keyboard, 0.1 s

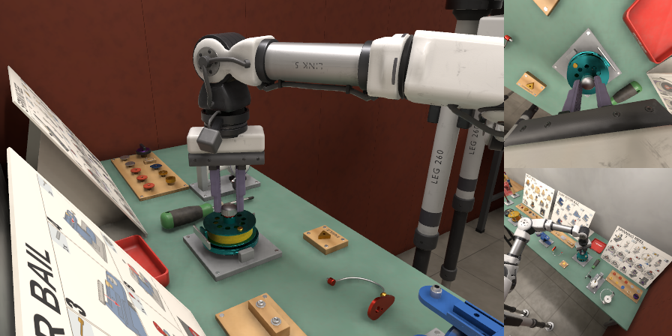R -43 290 555, -1 100 0, -100 -1 -4, 24. Base. Camera 377, -1 38 92, 100 2 0

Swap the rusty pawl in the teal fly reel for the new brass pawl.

> r1 q11 x9
